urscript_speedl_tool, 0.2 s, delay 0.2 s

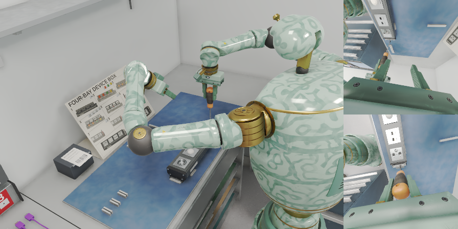R 117 683 1125, 0 100 0, -88 0 48, 33. L -64 619 1064, 50 73 46, -68 0 73, 55. Base. Camera 904, -4 56 83, 100 8 0

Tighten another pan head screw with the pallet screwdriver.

speedl(in_tool([-0.001, 0.001, 0.001, 0.00, 0.00, 1.77]), a=5) # right
rq_move(255) # right
speedl(in_tool([0.000, 0.000, 0.000, 0.00, 0.00, 0.00]), a=5) # left
rq_move(127) # left
set_base([0.000, 0.000, 0.00])
